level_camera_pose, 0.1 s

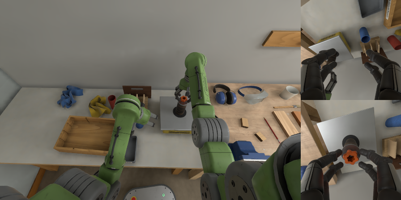R 195 634 488, 0 100 0, -97 0 24, 39, tips 18 -27 146, 18 27 147, -18 27 146, -18 -28 147. L -28 590 334, 18 90 40, -91 0 41, 72, tips 18 44 147, 18 -44 147, -18 -44 147, -18 44 147. Base. Camera 789, 0 80 60, 100 0 0
R549658372500600500403500524039t500500500i500500500m500500500r500500500 L493647334518590540409500541072t500500500i500500500m500500500r500500500 B500500500

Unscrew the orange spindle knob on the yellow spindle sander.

R549659372499600500425500566039m500501500 Li500499500m500499500
